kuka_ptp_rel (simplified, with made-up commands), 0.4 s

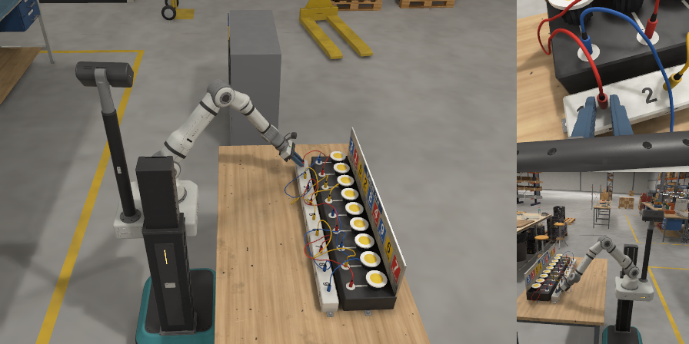R joints 64 39 105 -97 27 126, 258 -632 75, -15 -71 -69, -98 21 0, 18. Torso joints 550. Base. Camera -1602 -300 1480, 79 -5 -62, -5 -100 1

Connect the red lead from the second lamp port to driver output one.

PTP_REL {A1 -1.75, A2 -5.19, A3 3.46, A4 4.90, A5 0.90, A6 -3.94}
GRIP(30.4)
